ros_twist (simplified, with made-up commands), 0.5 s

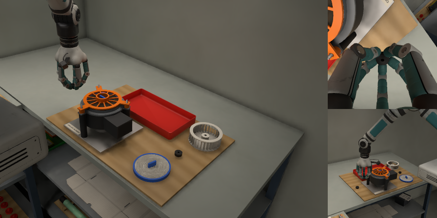R 543 300 138, 0 -1 -100, 27 96 -1, 20, tips 0 -18 147, 17 -6 146, 11 15 146, -10 14 147, -16 -6 146. Base. Camera -59 -485 652, 71 46 -53, 58 -81 7

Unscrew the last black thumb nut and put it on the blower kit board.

twist: {linear: {x: 0.002, y: 0.003, z: -0.183}, angular: {x: 0.01, y: 0.01, z: -0.66}}
gripper: {position: 0.005}
thumb: {thumb_x: 0.000, thumb_y: 0.000, thumb_z: 0.000}
index: {index_x: 0.000, index_y: 0.000, index_z: 0.000}
middle: {middle_x: 0.000, middle_y: 0.000, middle_z: 0.000}
ring: {ring_x: 0.000, ring_y: 0.000, ring_z: 0.000}
little: {little_x: 0.000, little_y: 0.000, little_z: 0.000}
cmd_vel: {linear: {x: 0.000, y: 0.000}, angular: {z: 0.000}}
